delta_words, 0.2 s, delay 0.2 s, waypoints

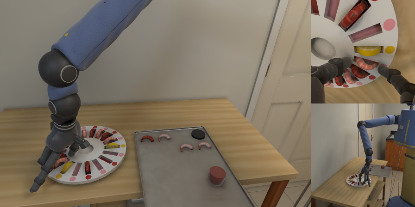R -296 527 526, -26 95 18, -45 5 -89, 96, tips 0 -35 176, 15 124 157, -15 43 178. Base. Camera 567, 2 49 87, 100 -3 0

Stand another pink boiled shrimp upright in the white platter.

R right 4 up 10 away 1 tipaway 0t500499500i500502498m500500500 B500500500
